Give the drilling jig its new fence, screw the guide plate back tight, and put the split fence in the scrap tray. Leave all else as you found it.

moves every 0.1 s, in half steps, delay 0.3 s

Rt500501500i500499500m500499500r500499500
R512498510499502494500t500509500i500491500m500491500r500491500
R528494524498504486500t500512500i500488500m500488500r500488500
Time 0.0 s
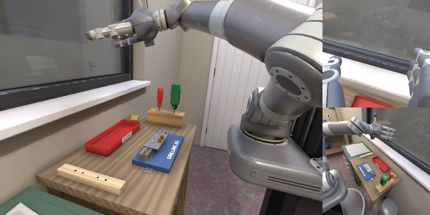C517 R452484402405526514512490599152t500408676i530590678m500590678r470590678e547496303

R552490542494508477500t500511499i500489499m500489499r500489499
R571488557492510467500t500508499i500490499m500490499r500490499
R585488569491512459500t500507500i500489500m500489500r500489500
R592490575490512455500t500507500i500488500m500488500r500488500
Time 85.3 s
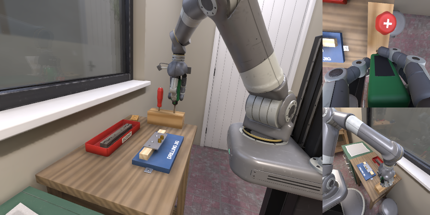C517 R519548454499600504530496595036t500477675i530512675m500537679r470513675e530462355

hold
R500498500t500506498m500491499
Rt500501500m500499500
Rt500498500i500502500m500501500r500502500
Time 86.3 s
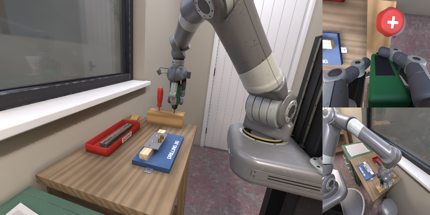C517 R519552454499600504530496595042t500474675i530513675m500540680r470514675e529463355

R502510510494502499500t500495500m500503499r500519500
R504510510494502499500i500503500m500495500r500503500
R503510508496502499500i500495500m500491500r500495500
R500506498492502501500m500490501r500492501
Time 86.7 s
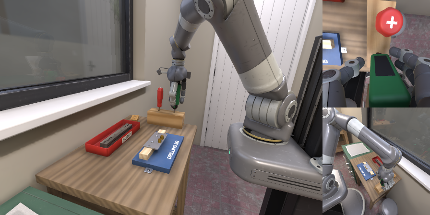C517 R519552455499600504530497595072t500460675i530540678m500555678r470540678e528463356

R497500492487500504500i500496500m500491500
R496498490485500507500i500498500m500492500
R498498490487500504500
Rm500495500
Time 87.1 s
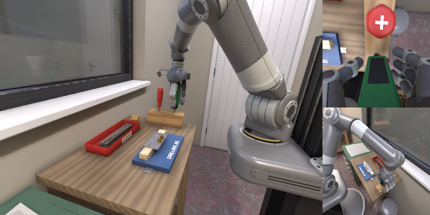C517 R519554456500600498532502595067t500458675i530543678m500549678r470543678e527462361

R497502496i500499500m500494500
Rm500497500
Rm500499500
R500496502t500495500i500504500m500504500r500504500
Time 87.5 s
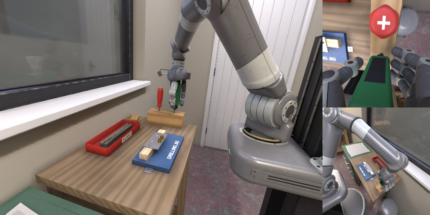C517 R519554454497599489531511594061t500458675i530541678m500542678r470540678e530459366

R503484508510500498500t500487500i500512500m500514500r500513500
R506464513517500495500t500485500i500514500m500516500r500515500
R504432510515500495500i500511500m500511500e510502464
R501404506510500496500t500493500e524490474
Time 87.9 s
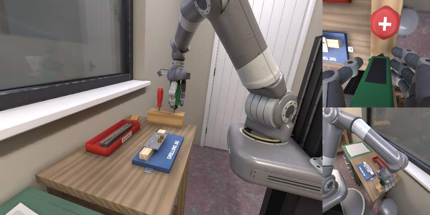C517 R518553454497599490531510594063t500456676i530542678m500542678r470542678e530459367

R502388502e536478488
R507386495502500500500e539476489
R525406478505500507500e521498460
R539426457510500512500e518512430
